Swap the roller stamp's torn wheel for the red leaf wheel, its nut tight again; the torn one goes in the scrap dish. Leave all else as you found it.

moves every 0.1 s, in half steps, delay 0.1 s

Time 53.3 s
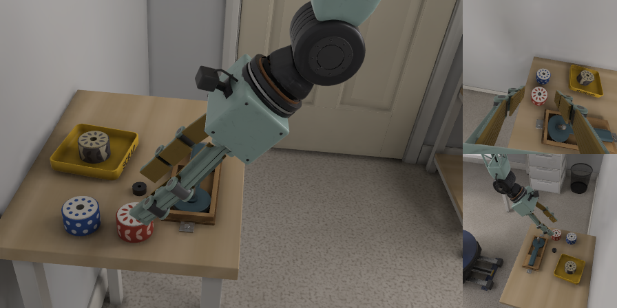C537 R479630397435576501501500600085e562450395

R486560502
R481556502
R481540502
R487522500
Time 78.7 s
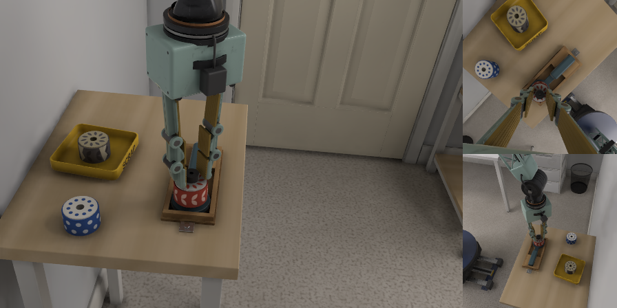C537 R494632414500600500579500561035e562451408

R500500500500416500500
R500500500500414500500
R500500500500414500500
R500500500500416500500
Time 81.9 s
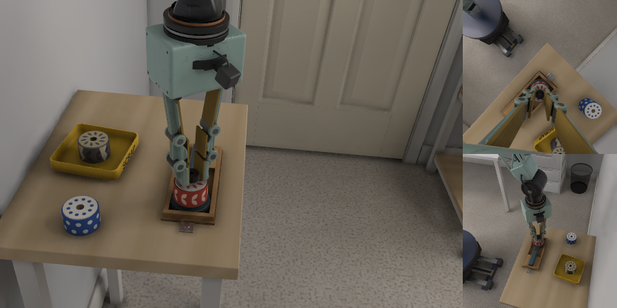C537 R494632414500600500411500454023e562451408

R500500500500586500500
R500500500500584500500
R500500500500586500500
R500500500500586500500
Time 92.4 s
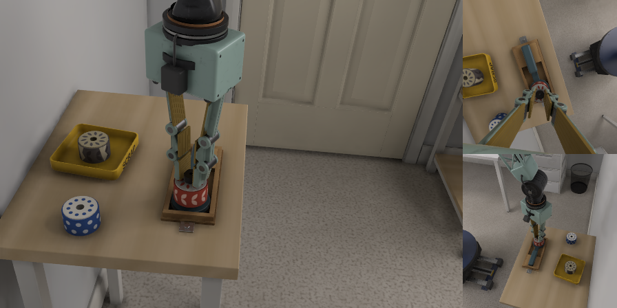C537 R494632414500600500583500444023e562452408

R500500500500586500500
R500500500500568500512
R500500500500536500500
R500500500500494500500
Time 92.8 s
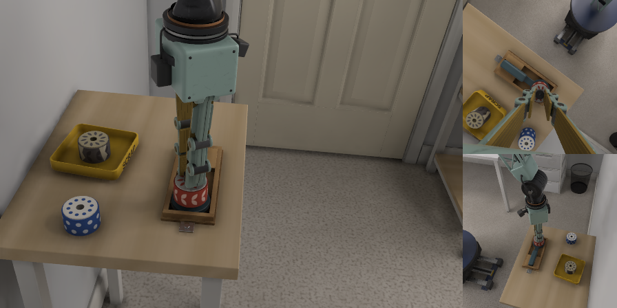C537 R494632414500600500539500408023e562452408

R500500500500450500500
R500500500500422500500
R500500500500414500500
R500500500500414500500
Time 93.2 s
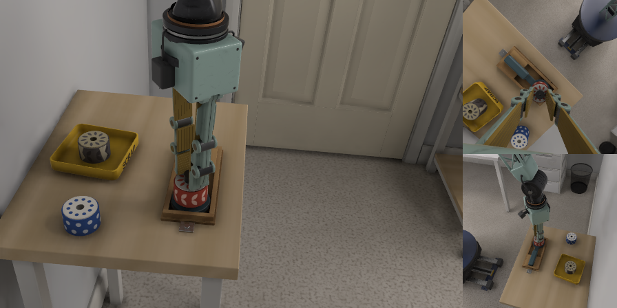C537 R494632414500600500561500421035e562452408

R500500500500414500500
R500500500500414500500
R500500500500414500500
R500500500500414500500
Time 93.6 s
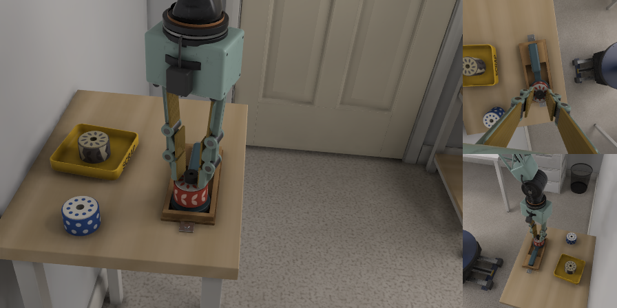C537 R494632414500600500596500472035e562452408

R500500500500414500500
R500500500500416500500
R500500500500414500500
R500500500500414500500
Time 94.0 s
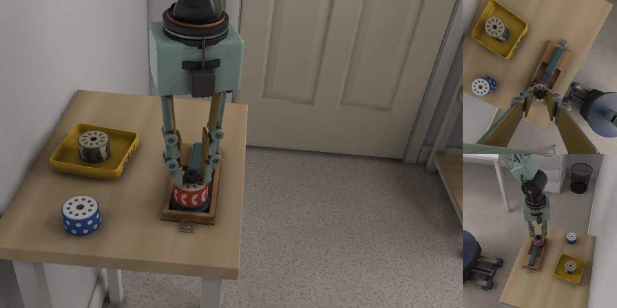C537 R494632414500600500594500534035e562452408

R500500500500414500500
R500500500500416500500
R500500500500416500500
R500500500500414500500
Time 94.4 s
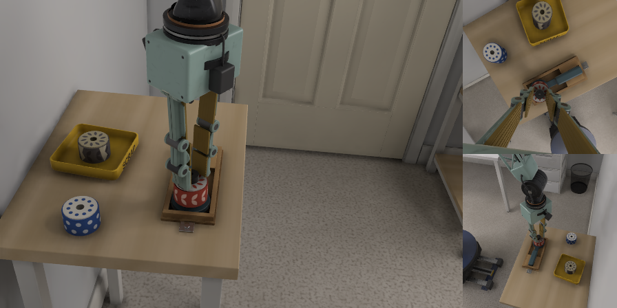C537 R494632414500600500550500587035e562452408

R500500500500414500500
R500500500500414500500
R500500500500414500500
R500500500500414500500
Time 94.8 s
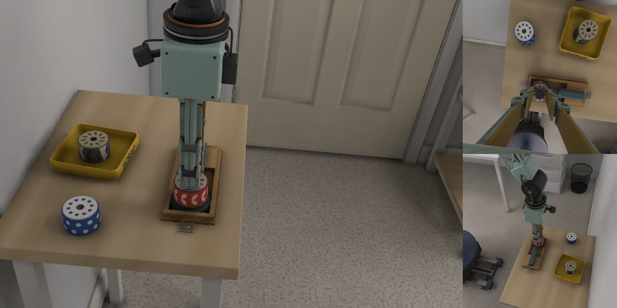C537 R494632414500600500497500600035e562452408

R500500500500416500500
R500500500500416500500
R500500500500414500500
R500500500500414500500
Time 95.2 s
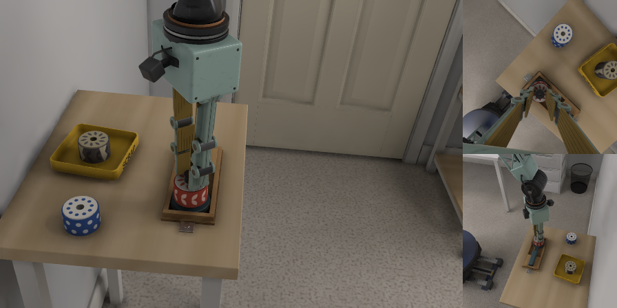C537 R494632414500600500433500575035e562452408

R500500500500414500500
R500500500500414500500
R500500500500414500500
R500500500500416500500
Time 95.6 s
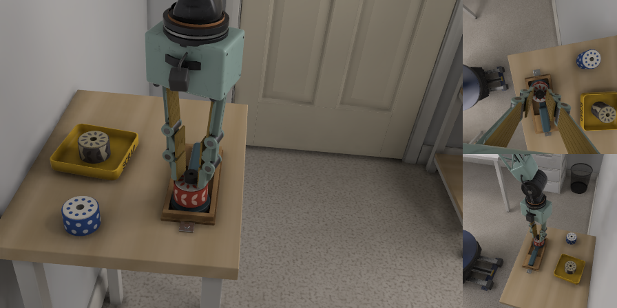C537 R494632414500600500404500529035e562452408

R500500500500414500500
R500500500500414500500
R500500500500414500500
R500500500500416500500
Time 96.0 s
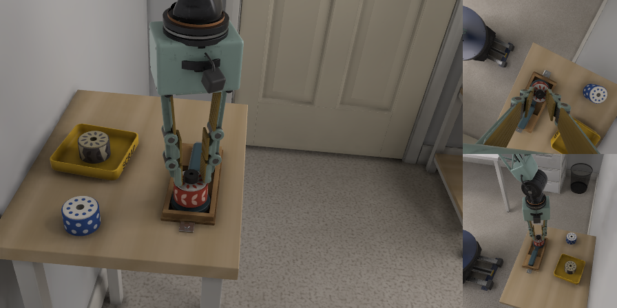C537 R494632414500600500406500467035e562452408

R500500500500414500500
R500500500500414500500
R500500500500414500500
R500500500500434500500
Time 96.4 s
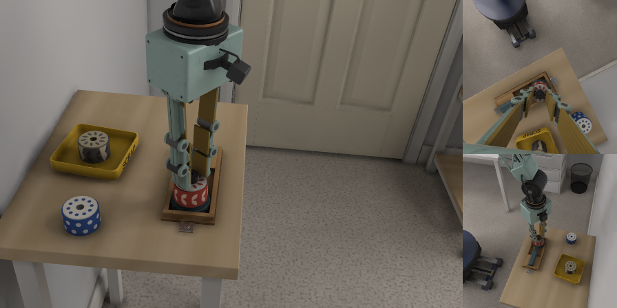C537 R494632414500600500443500418035e562452408

R500500500500468500500
R500500500500492500500
hold
R500500500500500500477
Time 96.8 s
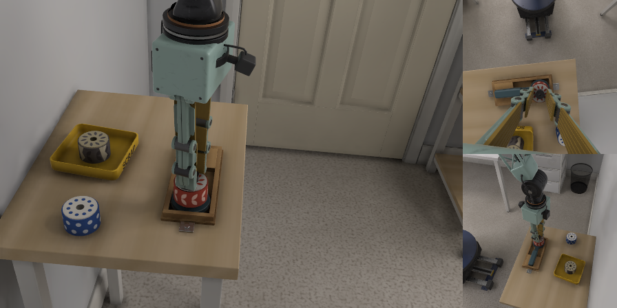C537 R494632414500600500470500405035e562452407

hold
hold
hold
hold
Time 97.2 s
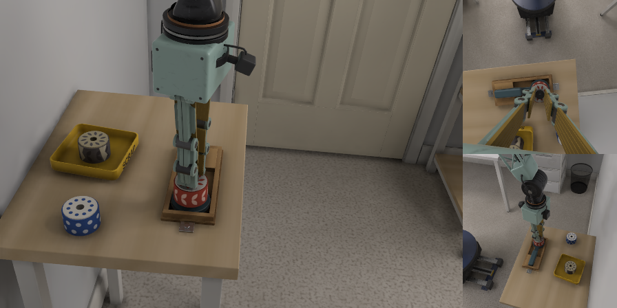C537 R494632414500600500470500404024e562452407

hold
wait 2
R500500500500536500500
R500500500500570500500
R500500500500586500500
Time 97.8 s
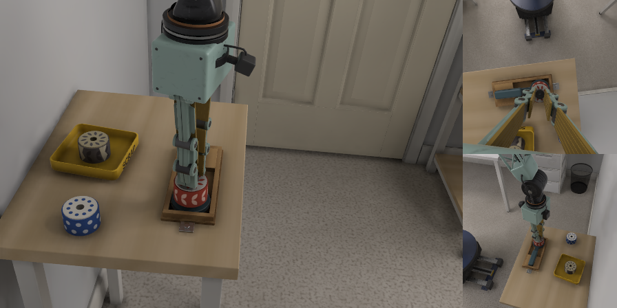C537 R494632414500600500462500408023e562452407

R500500500500584500500
R500500500500586500500
R500500500500586500500
R500500500500584500500
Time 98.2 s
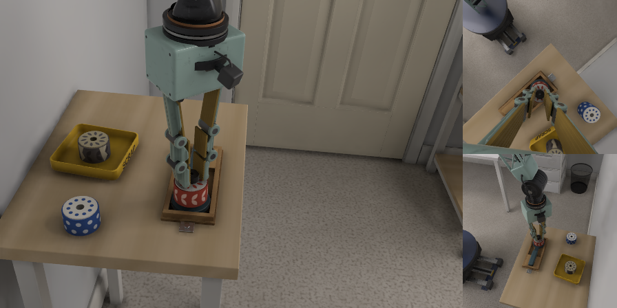C537 R494632414500600500415500447023e562452407

R500500500500584500500
R500500500500586500500
R500500500500586500500
R500500500500586500500
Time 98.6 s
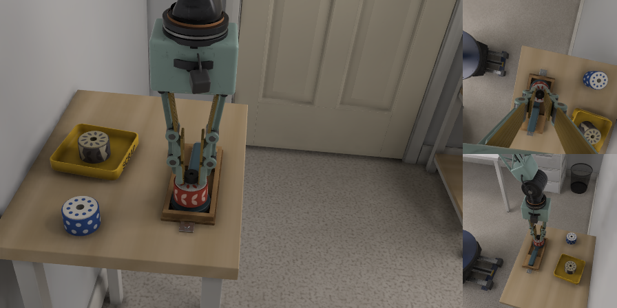C537 R494632414500600500400500506023e562452408

R500500500500584500500
R500500500500586500500
R500500500500586500500
R500500500500586500500
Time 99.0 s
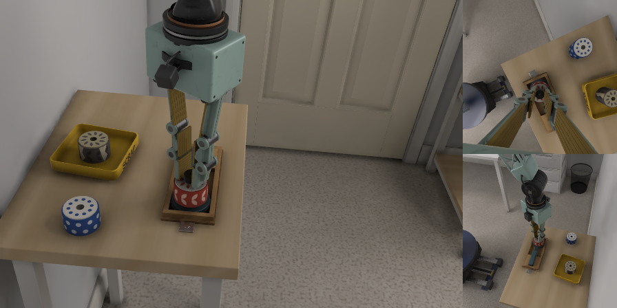C537 R494632414500600500423500564023e562452408

R500500500500584500500
R500500500500586500500
R500500500500586500500
R500500500500586500500
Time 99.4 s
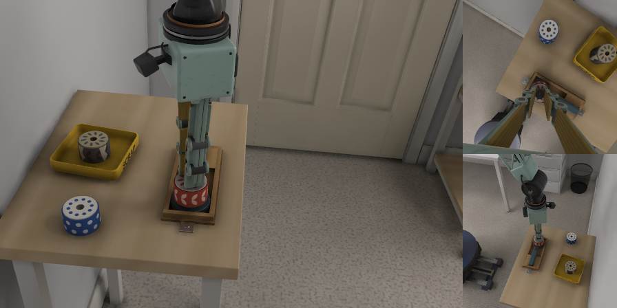C537 R494632414500600500475500597023e562452408

R500500500500584500500
R500500500500584500500
R500500500500586500500
R500500500500586500500
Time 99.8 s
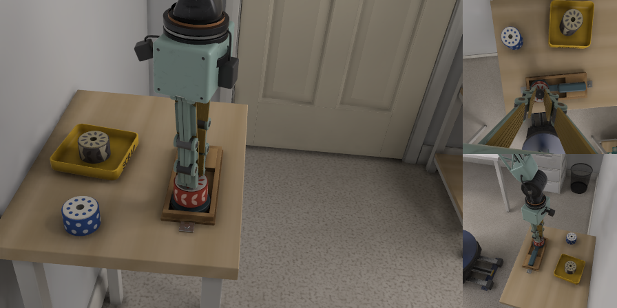C537 R494632414500600500535500594023e562452408

R500500500500586500500
R500500500500584500500
R500500500500584500500
R500500500500586500500
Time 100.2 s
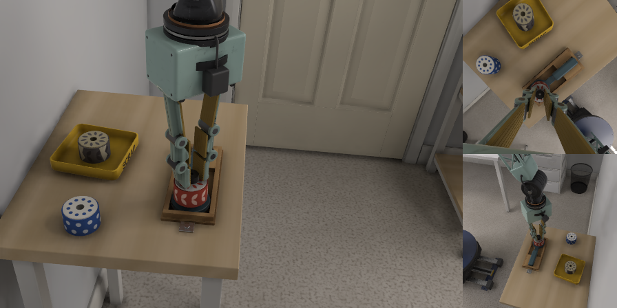C537 R494632414500600500584500555023e562452408

R500500500500586500500
R500500500500584500500
R500500500500586500500
R500500500500586500500
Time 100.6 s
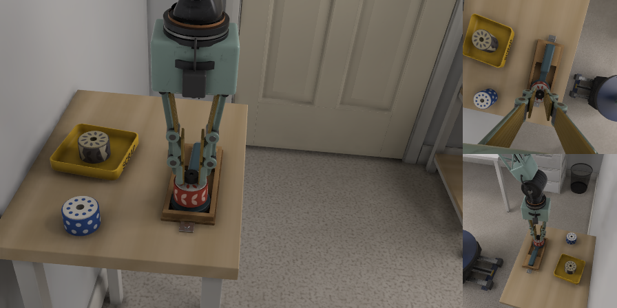C537 R494632414500600500600500496023e562452408

R500500500500586500500
R500500500500588500500
R500500500500574500500
R500500500500542500500
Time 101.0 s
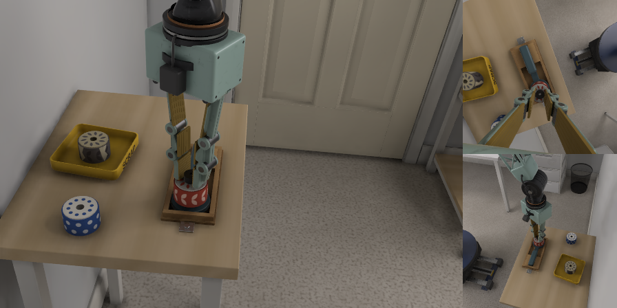C537 R493632414500600500580500440025e562452407

hold
hold
R500500500500500500518
hold
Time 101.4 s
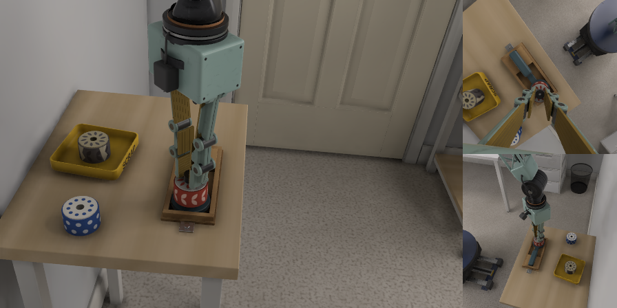C537 R494633414500600500568500426024e562452407

hold
hold
hold
hold
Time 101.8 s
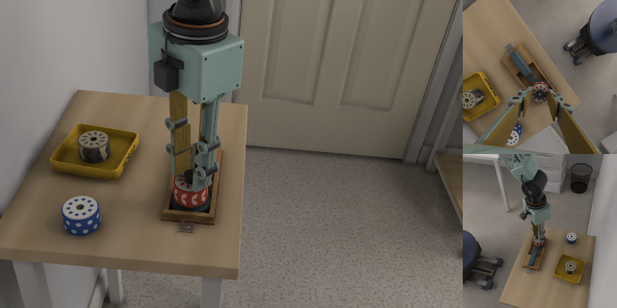C537 R493633414500600500568500426042e562452407

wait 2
R500486500
R501470498
R503450499500500504500
R507440499500500509540
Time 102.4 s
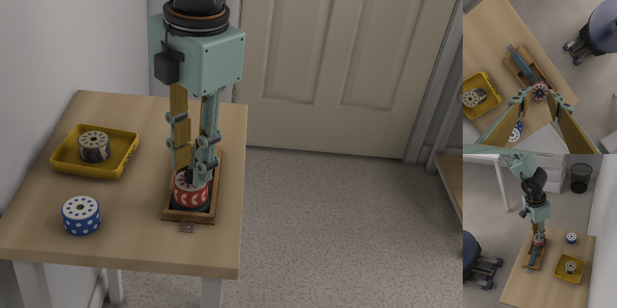C537 R494628414500600500568500426042e563450407

R519440498502500519540
R526446497502500528540
R533452496504500533540
R535452497503500535532
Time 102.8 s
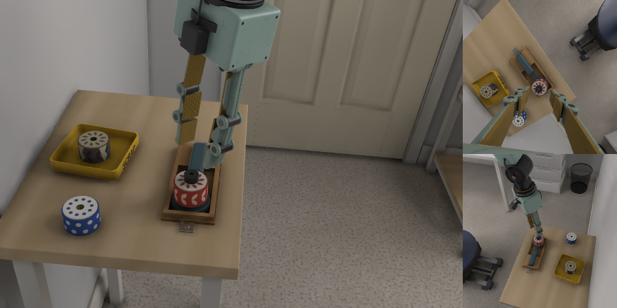C537 R498617414484599501567512426065e573436406

R536452495503500535500
R535454497504500533500
R535454497504500533500
R533456496504500533500
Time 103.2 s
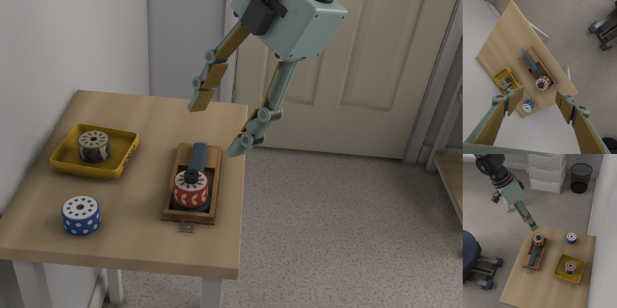C537 R505607413459591504561531427090e586423405

R526464497502500528500
R517474497502500519500
R507488499500500509500
hold
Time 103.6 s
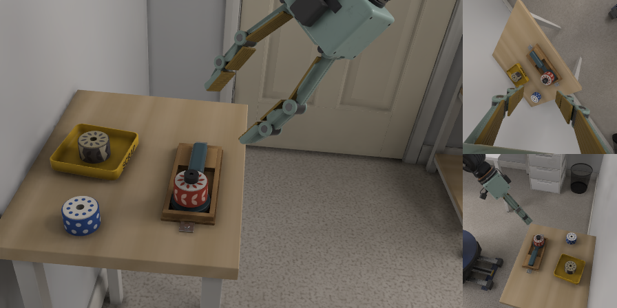C537 R510599412443582506554543428090e592417405

hold
hold
hold
hold
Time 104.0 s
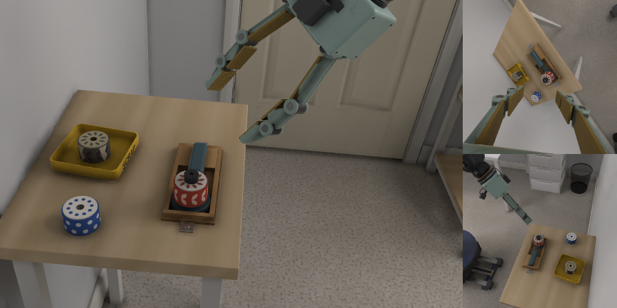C537 R510600412443582505554543427090e592417405

hold
hold
hold
hold
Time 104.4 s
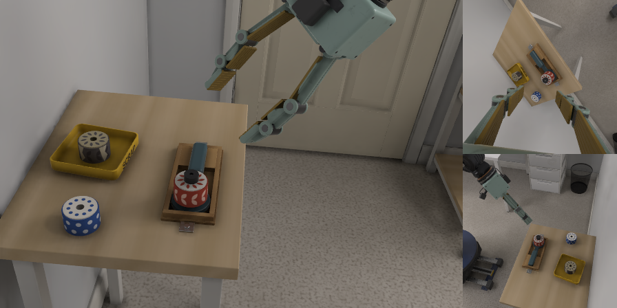C537 R510600412443582505554542427090e592417405

hold
hold
hold
hold
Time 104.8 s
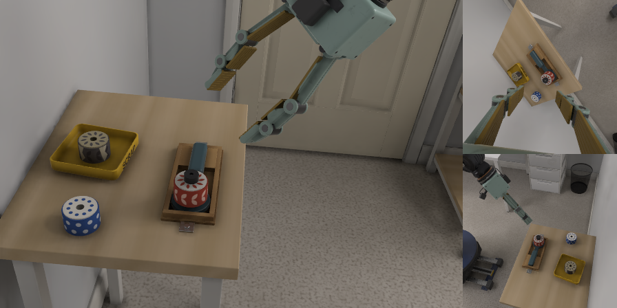C537 R510600412443582505554542427090e592417405

done
